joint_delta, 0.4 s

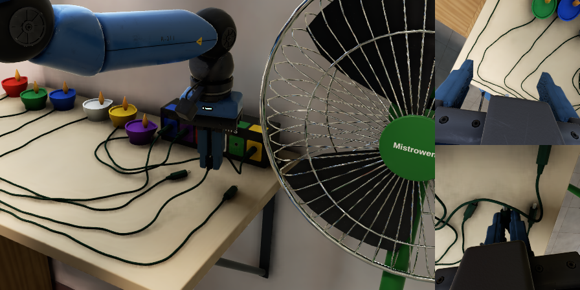R joints 41 5 78 0 -82 -31, 371 -466 54, 2 -1 -100, -16 -99 1, 12. L joints -20 28 77 0 -105 20, 569 41 228, 0 0 -100, 0 -100 0, 94. Torso joints 805. Base. Camera -432 -538 505, 88 7 -46, 9 -100 2

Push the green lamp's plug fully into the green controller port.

R482568407505532654488 L500500500500500500500 B500500500
